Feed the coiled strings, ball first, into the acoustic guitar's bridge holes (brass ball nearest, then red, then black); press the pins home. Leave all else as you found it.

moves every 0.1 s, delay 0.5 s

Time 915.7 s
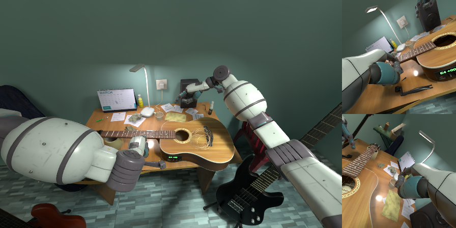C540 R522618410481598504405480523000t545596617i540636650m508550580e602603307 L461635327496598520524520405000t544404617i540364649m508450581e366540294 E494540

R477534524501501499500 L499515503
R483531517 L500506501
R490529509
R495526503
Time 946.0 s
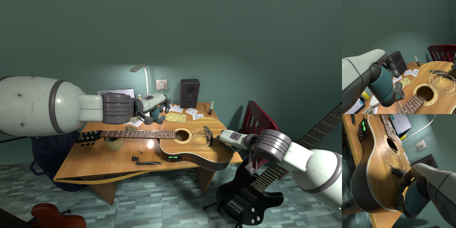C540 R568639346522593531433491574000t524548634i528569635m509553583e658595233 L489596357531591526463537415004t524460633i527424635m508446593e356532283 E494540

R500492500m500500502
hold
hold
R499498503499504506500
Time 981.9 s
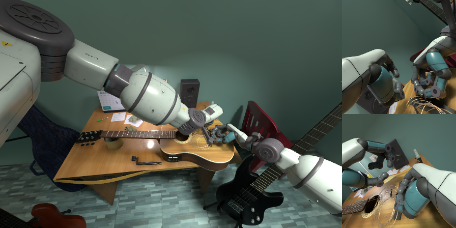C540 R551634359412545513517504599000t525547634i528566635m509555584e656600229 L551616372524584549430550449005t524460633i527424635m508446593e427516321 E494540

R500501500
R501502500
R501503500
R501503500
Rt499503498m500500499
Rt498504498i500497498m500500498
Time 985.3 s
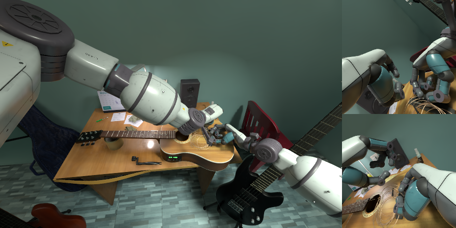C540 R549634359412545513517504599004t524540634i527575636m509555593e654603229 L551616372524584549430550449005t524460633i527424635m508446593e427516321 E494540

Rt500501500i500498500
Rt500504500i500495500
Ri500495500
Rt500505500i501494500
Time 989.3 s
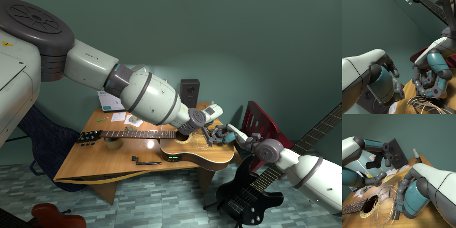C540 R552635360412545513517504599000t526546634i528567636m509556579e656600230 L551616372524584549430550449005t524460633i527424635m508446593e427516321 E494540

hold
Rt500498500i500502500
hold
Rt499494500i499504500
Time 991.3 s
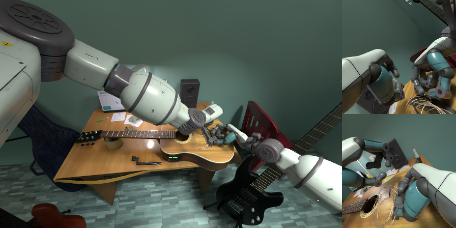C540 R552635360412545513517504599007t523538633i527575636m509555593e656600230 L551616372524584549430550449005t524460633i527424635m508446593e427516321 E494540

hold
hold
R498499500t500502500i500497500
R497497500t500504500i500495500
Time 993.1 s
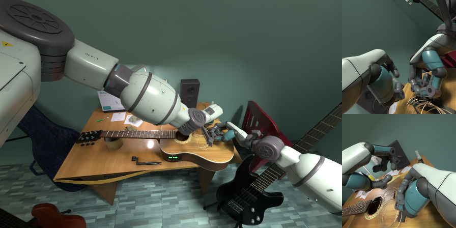C540 R550631360412545513517504599000t524548633i528565636m509554592e655601230 L551616372524584549430550449005t524460633i527424635m508446593e427516321 E494540

R500506500
R500505500
R500505500t501505498i501495498
R500506500t502512494i502488493
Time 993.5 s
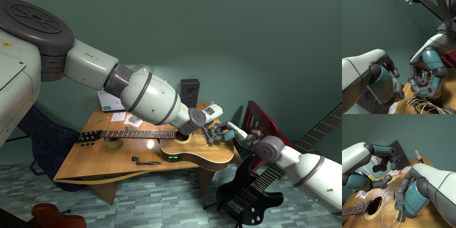C540 R550631360412545513517504599000t524548633i528565635m509554587e655601230 L551616372524584549430550449005t524460633i527424635m508446593e427516321 E494540

R499507500t503519490i503482489m500500498
Rt503518490m500500496
R500504500t503517491i503485491
Ri503485490m500500497
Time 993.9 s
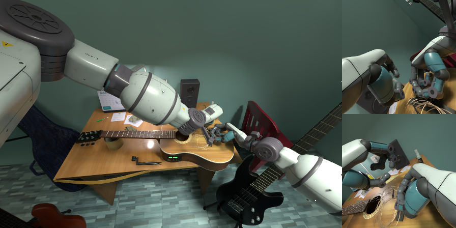C540 R550633360412545513517503599000t524548633i528565635m509555585e655602230 L551616372524584549430550449005t524460633i527424635m508446593e427516321 E494540

Rm500501498
hold
hold
R500506500
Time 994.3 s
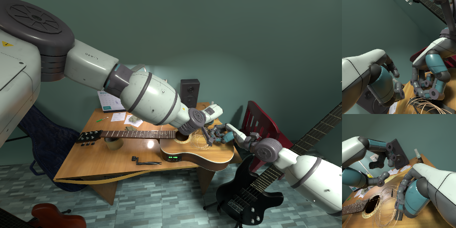C540 R550634360412545513516503599000t524549633i529563634m509555584e655602230 L551616372524584549430550449005t524460633i527424635m508446593e427516321 E494540

R500508500
R500509500
R500510500
R500510500
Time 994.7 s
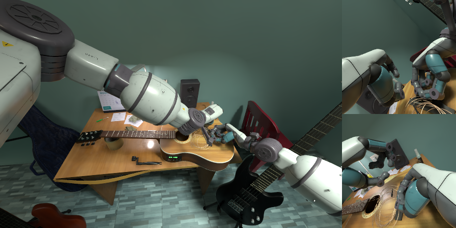C540 R550634360412545513517503599000t524549633i528563634m509556580e655602230 L551616372524584549430550449005t524460633i527424635m508446593e427516321 E494540

hold
Rt503517491i503486491
Rt502514493i502488493
Rt502512494i502490494m500499501
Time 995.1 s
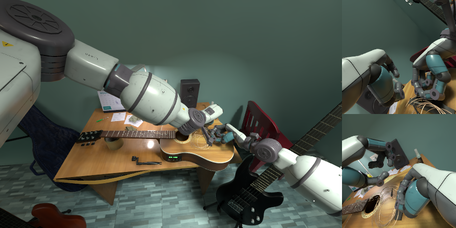C540 R550635360412545514517503599000t524549633i528563634m509556580e655602230 L551616372524584550430550449005t524460633i527424635m508446593e427516321 E494540

Rt501509496i501493496m500499502
Rt500506498i500495498m500499503
Rt500503499i500498499m500500504
R500507500m500500504
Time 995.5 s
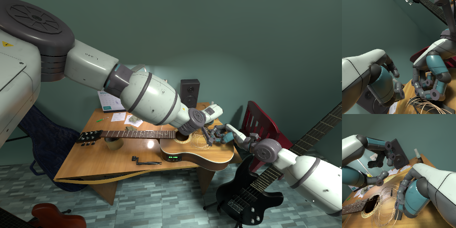C540 R550635360412545514517503599000t524549633i528563634m509556580e655603230 L551616372524584550430550449005t524460633i527424635m508446593e427516321 E494540

R500503499t500504499m500500504
R501498500
R502495500i500498499m500500502
R505493500i500496498
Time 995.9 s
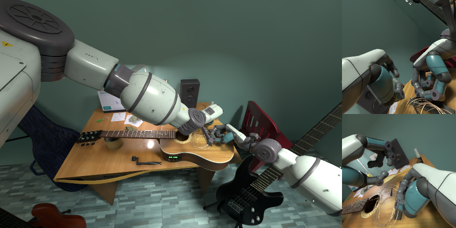C540 R550635360412545513517503599000t525549633i528563634m509555582e655603230 L551616372524584550430550449005t524460633i527424635m508446593e427516321 E494540

R508493499t501505498
R509494499t501505497e511480502
R506497499t501506497m500500499e508485502
Ri501495497e503494501
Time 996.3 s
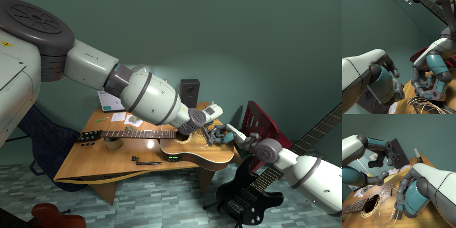C540 R550635360412545513517503599000t524549633i528564635m509555587e655602230 L551616372524584549430550449005t524460633i527424635m508446593e427516321 E494540

Rt501507497
Rt501506497m500500498
Rt500501499i500499499m500500496
R497501502t501501499i501500500
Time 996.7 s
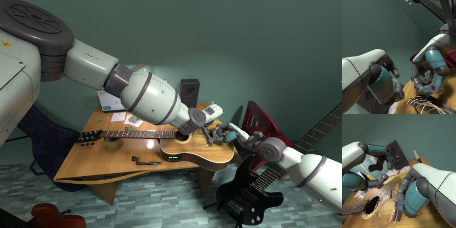C540 R553632359412545513517504599000t524549633i528564635m509555588e657597230 L551616372524584549430550449005t524460633i527424635m508446593e427516321 E494540

R492502505t501501499m500500499
R490502506t501501499
R490503506i500499499
R494504504m500500501
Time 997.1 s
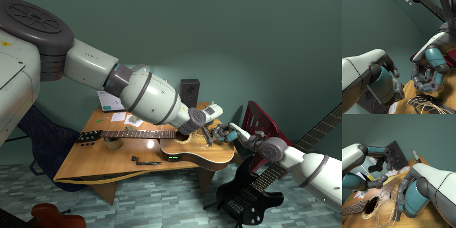C540 R553632359412545513517504599000t524549633i528564635m509555586e658596230 L551616372524584549430550449005t524460633i527424635m508446593e427516321 E494540

R497506502
R500506500
R500506500
R500507500t500507497i501493496m500500501
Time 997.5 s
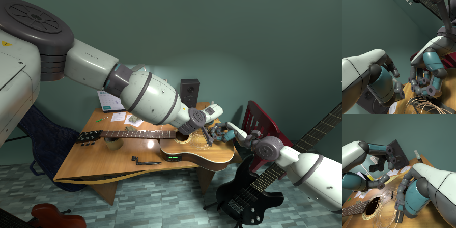C540 R550632361412545513516504599000t524549633i529565635m509555584e656600231 L551616372524584549430550449005t524460633i527424635m508446593e427516321 E494540

R500508500t500513494i502487493m499500500
R500509500t500513494i502487493m500500499
R500511500t500514494m500500498
Rt501515493i503486492m500500497
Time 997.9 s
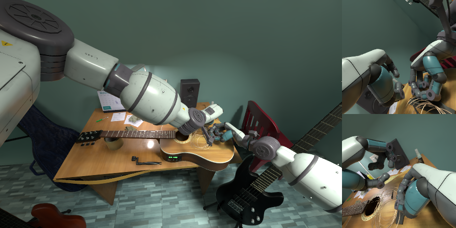C540 R549634362412545513516504599000t525548632i528565635m509555585e654603232 L551616372524584549430550449005t524460633i527424635m508446593e427516321 E494540

Ri503486491
R499508500t500516492i503485491
Ri503486491m500500499
Rt500517491i503485491
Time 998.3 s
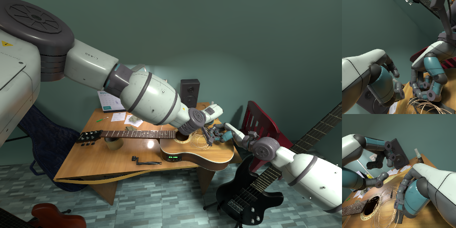C540 R549635362412545513517503599000t526549632i528564635m509555584e654603232 L551616372524584550430550449005t524460633i527424635m508446593e427516321 E494540

Rm500501499
Rt500518490i503484490m500501499
Rm500501499
Rt500519489i503483489m500500499
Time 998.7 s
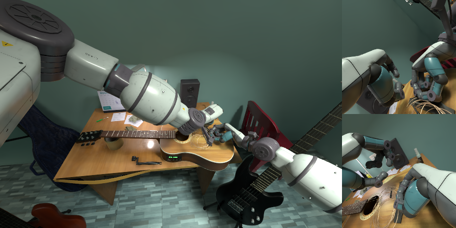C540 R550636362412545513517503599000t527549633i528563634m509555582e654603232 L551616372524584550430550449005t524460633i527424635m508446593e427516321 E494540

Rm500500499
Rt500520489m500500499
Rm500500499
hold
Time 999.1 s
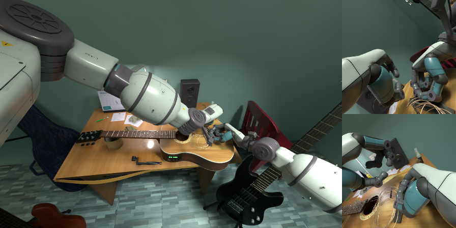C540 R550636362412545513517503599000t527549633i528563634m509556581e654603232 L551616372524584550430550449005t524460633i527424635m508446593e427516321 E494540

Rm500500499
hold
R499502500
R499497500
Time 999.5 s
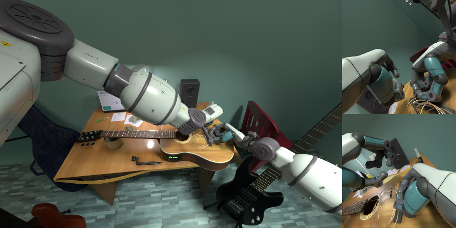C540 R550636362412545513517504599000t527549633i529563634m509556580e654603232 L551616372524584550430550449005t524460633i527424635m508446593e427516321 E494540

R502493500
R506490498
R512489496
R515491494
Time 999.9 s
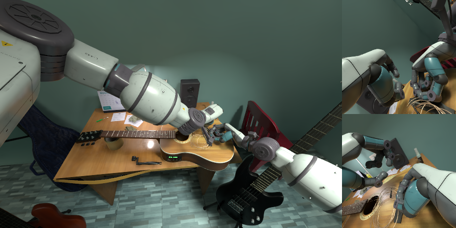C540 R550636362412545513517504599000t527549633i529563634m509556579e654603232 L551616372524584550430550449005t524460633i527424635m508446593e427516321 E494540

R512495496
Rt501512493i502490494m500501499
Rt500509494i501493495m500501497
Rt500506496i501496497
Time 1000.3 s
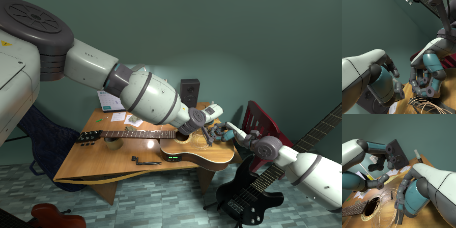C540 R550633361412545513517504599000t525550633i529563635m509556579e655601231 L551616371524584549430550449005t524460633i527424635m508446593e427515321 E494540

Rt500503497i501498498m500501497
R500498499501499497500t500499499i501502500m500501498 L496501502499503498500
R499494498504496491500t500498499m500499502 L487502507498508493500e453538497
R498490498507494485500m500498506 L476504512498513489500e430564492
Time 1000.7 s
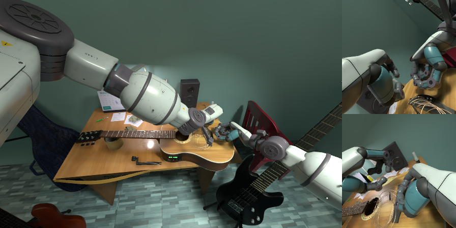C540 R555631360412545513517504599000t525550633i528563635m509556578e659594230 L551616372524584549430550449005t524460633i527424635m508446593e427516321 E494540

R496488499507494483500t500502499i500498499m500498508 L469507515498515487500e425577485
R496490498506495484500t501510495i501491495m500499506 L470510514498515488500e436579480
R499491498506495487500t502517491i503485490m500500502 L477511512498512490500e449579477
R500494498505496489500m500500498 L482512509499510492500
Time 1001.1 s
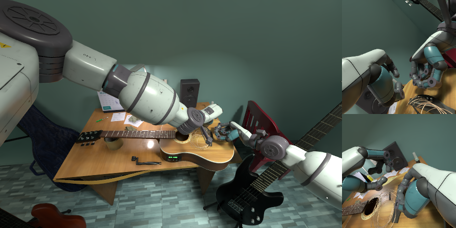C540 R555631360412546513516503599000t524549632i528565635m509557575e659594230 L551616372525584549430550450005t524460633i527424635m508446593e426516321 E494540

R500494498504496491500t502509494i502491494m500500496 L484512508499509492500
R498494499504496491500t501505497i502495497 L483513509499509492500
R498495499504496491500t500500499i500500499m500501497 L482513509498508493500
R498495499504497491500t499496501i496505502m500501497 L483514508499508493500e498574469
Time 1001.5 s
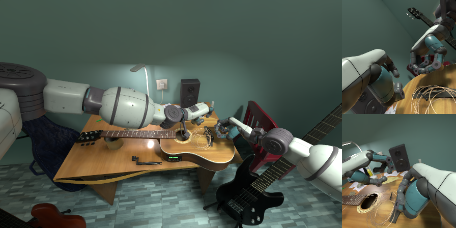C540 R555627359424564512507490599000t524550631i529564634m509555583e661589232 L542618376547579539430560462005t524460633i527424635m508446593e401541316 E494540

R499495499504497490500t500496501i498504502m500501499 L487511507499507493500
R498494498505496487500t500497501m500499503 L493508503
R497493498506494485500t501504499i501496498m500499506
R496493497507494484500t500495502i499503501m500498509
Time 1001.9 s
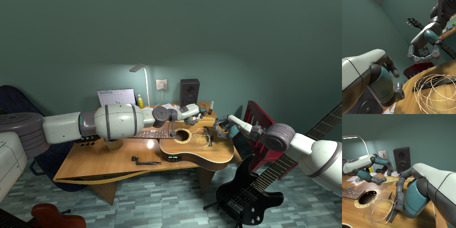C540 R555625358433573512500483599000t524550630i532564633m509555579e662586234 L536623379559575531431566470005t524460633i527424635m508446593e388571306 E494540

R496493498508494483500t500499502i499501501m500499513
R495494498507494483500t499500502i498501502 L500500500
R495494498507494483500t500502501
R495495498507494483500t500503500i500498500
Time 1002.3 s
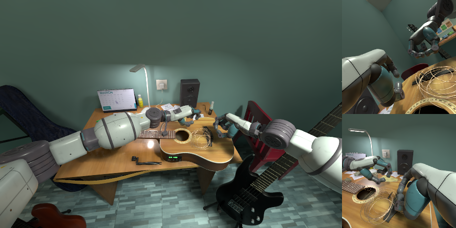C540 R554623358444582514492477597000t524547631i529568635m509555579e662585236 L532626381566571525434570474005t524460633i527424635m508446593e388593297 E494540

R495495498507494483500t501501499i500499499
R496495498507494483500t502508495i502492494m500500497
R496495498507494483500t503515491i503485490m500499496
R496496498507494483500t503517491i503484490
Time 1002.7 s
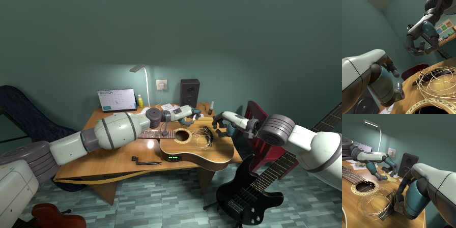C540 R554621357463591519477471593000t524547633i528568636m509554592e662584240 L532626381566571525434570474005t524460633i527424635m508446593e388594297 E494540

R495496498507494483500t502512494i502489494m500500496
R495496498507494483500t502508496i502492496m500500496
R495496497507494483500t501504498i501496498m500500496
R495496497507494483500t501499500i501500500m500500496
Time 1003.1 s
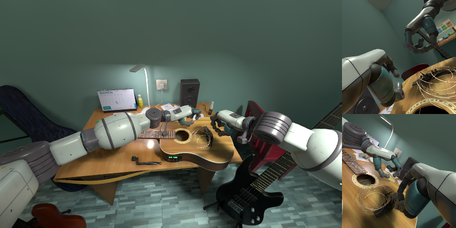C540 R553619357483595527462469587000t524550631i529565634m509554592e660585245 L532626381566571525434570474005t524460633i527424635m508446593e388594297 E494540

R496496498507494483500t500498500i500501500m500500496
R496496498508494484500i500502500
R496497498507494483500i500501500m500501499
R496497497507494483500t501505498i501496498m500501502
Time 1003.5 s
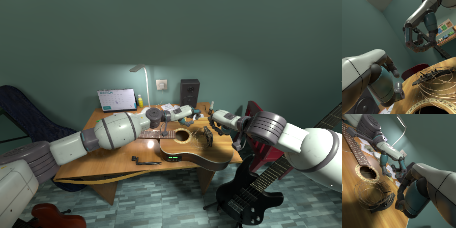C540 R552617356503593536448471580000t524550632i528565634m509554587e658587249 L532626381566571525434570474005t524460633i527424635m508446593e388594297 E494540

R496498498506495485500t502512494i502489494m500501502
R498499498504497491500t503518490i503483489m500501499
R499500499t502513493i501487492m500500496
Rt501508495i499493495 L500500500
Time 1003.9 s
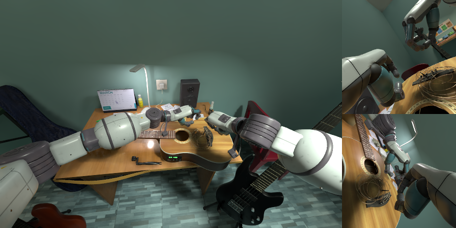C540 R551615356520586547435476572000t524548632i528567635m509554582e656589253 L532626381566571525434570474005t524460633i527424635m508446593e388594297 E494540

Rt502503498i501497498m500500497
Rt501500499i501500499m500501497
Rt501497503i500503503
Rt500486512i496519516m500499501
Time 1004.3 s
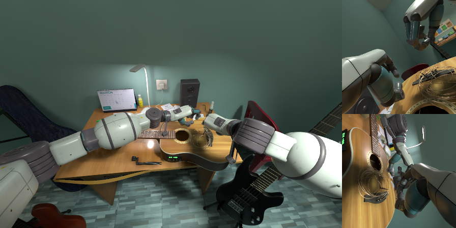C540 R550614356531578555427483566000t524551631i530564633m509555583e653592257 L532626381566571525434570474005t524460633i527424635m508446593e388594297 E494540

Rt498462522i496546523m500499507
Rt498446519i494555515m500497510
Rt496450508i496546502m500498510
Rt500470499m500501508
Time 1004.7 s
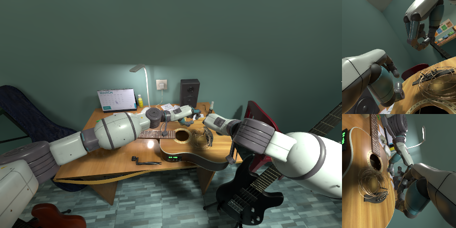C540 R550614356531578555427483566000t524550631i530565634m509555579e653592257 L532626381566571525434570474005t524460633i527424635m508446593e388594297 E494540

Rt500487497m500502506
hold
Rm500500501
hold
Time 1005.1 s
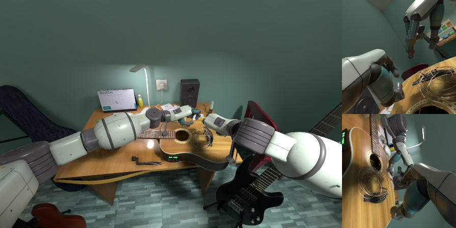C540 R550614356531578555427483566058t522506654i524615656m509553586e653592257 L532626381566571525434570474005t524460633i527424635m508446593e388594297 E494540

hold
hold
Rt500511502i499490502
Rt500514502i499486502
Rt500516502i499485502
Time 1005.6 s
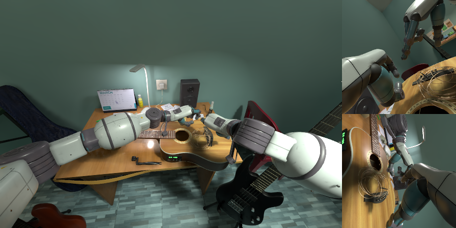C540 R550614356531578555427483566086t521485651i522630653m509554593e653592257 L532626381566571525434570474005t524460633i527424635m508446593e388594297 E494540

Rt500513500i500488500
Rt500512500i500489500
Rt500511500i500489500
Rt500511500i500490500
Rt500511500i500489500
Rt500510500i500489500
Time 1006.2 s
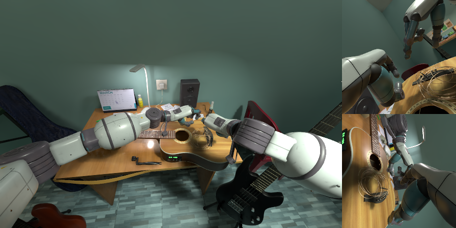C540 R550614356531578555427483566067t522498653i521617655m509554593e653592257 L532626381566571525434570474005t524460633i527424635m508446593e388594297 E494540

Rt500510500i501489500
Rt500509500i501489500
Rt500509500i501489500
Rt500509500i501489500
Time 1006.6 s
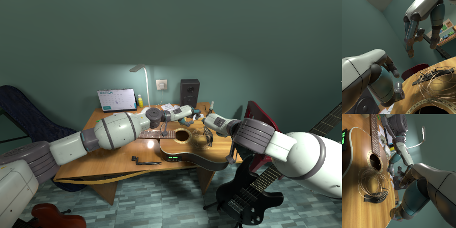C540 R550614356531578555427483566046t522512653i521603655m509554593e653592257 L532626381566571525434570474005t524460633i527424635m508446593e388594297 E494540

Rt500509500i501489500
Rt500510500i501495500
Rt500510500i501495500
Rt500505498i501493498m500500499
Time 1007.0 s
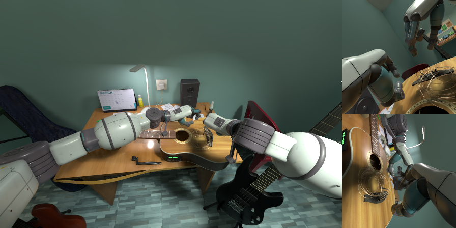C540 R550614356531578555427483566027t522524653i522590655m509554593e653592257 L532626381566571525434570474005t524460633i527424635m508446593e388594297 E494540

Rt500499500i500499500m499500500
Rt500501500i500499500
Rt501506499i501496499m500500499
Rt502519494i503483494m501500497
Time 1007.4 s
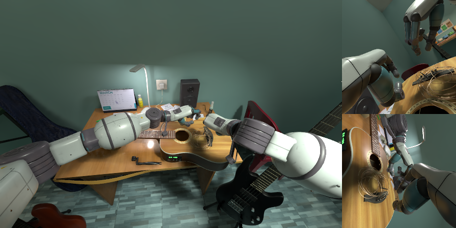C540 R550614356531578555427483566010t521535653i523577655m509554593e653592257 L532626381566571525434570474005t524460633i527424635m508446593e388594297 E494540

Rt500500501i500501500m500500501
Rt500501500i500501500m500500501
R499500501t499495502i499506502m500500496
R498501501i499504501m500500501
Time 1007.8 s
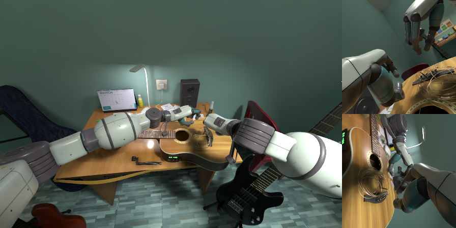C540 R550614356531578555427483566004t521539653i524574655m508554592e653592257 L532626381566571525434570474005t524460633i527424635m508446593e388594297 E494540

R498501501t499496501i499504502
R498501501m500500503
R498501501m500501501
R497501501
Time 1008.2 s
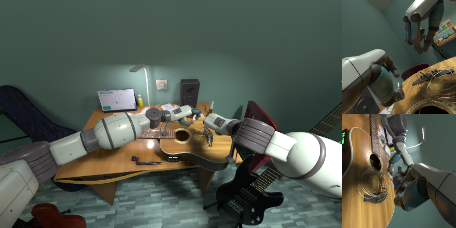C540 R550614356531578555427483566000t522545652i525570653m508554592e653592257 L532626381566571525434570474005t524460633i527424635m508446593e388594297 E494540

R497501501
R497501502
R497502502
R496502502
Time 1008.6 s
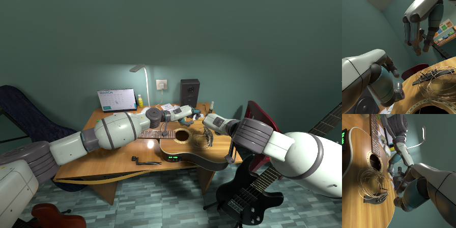C540 R549615356531578555427483566001t521542653i524574655m508554593e653593257 L532626381566571525434570474005t524460633i527424635m508446593e388594297 E494540

R496502501
R496502502
R496502502
R496502502
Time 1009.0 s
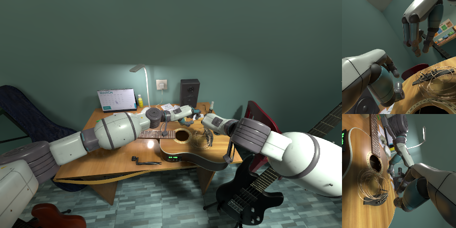C540 R548615357531578555427483566002t521542653i524574655m508555593e651594258 L532626381566571525434570474005t524460633i527424635m508446593e388594297 E494540

R496502502
R496502503
R495502503
R495502502
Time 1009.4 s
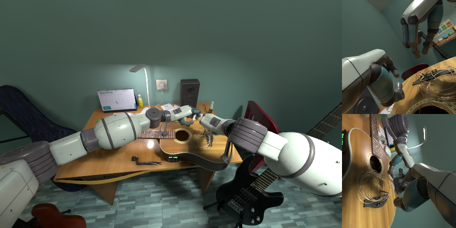C540 R547616357531578555427483566002t521542653i524574655m508555593e650596259 L532626381566571525434570474005t524460633i527424635m508446593e388594297 E494540

R495502502
R495502502
R495502502
R496502502
